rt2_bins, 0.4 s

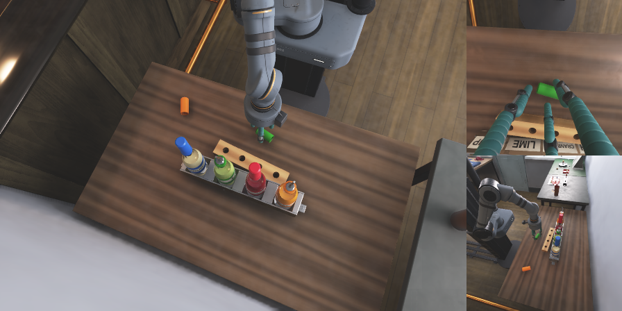R 425 9 41, 0 -1 -100, -71 70 0, 54. Camera 784 140 984, -25 -19 -95, -38 92 -8

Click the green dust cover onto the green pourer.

0 129 128 113 128 128 128 211
